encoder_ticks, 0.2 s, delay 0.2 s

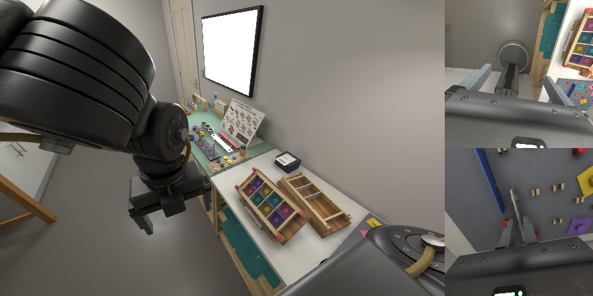R joints 62 128 -147 104 -10 3 51, -125 -631 929, 0 0 -100, 13 -99 0, 18. L joints 137 -1 -95 120 -58 37 -140, 316 -19 1285, 0 0 -100, 0 -100 0, 110. Torso joints 877. Base. Camera 130 -35 1587, 73 -32 -60, -40 -91 0
2754,3501,380,3228,1929,2085,2624,18,3605,2039,968,3417,1390,2463,453,110,877,0,0,2048

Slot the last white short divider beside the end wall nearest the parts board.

2911,3557,381,3182,1788,2056,2554,18,3603,2040,965,3416,1390,2462,450,110,878,0,0,2048
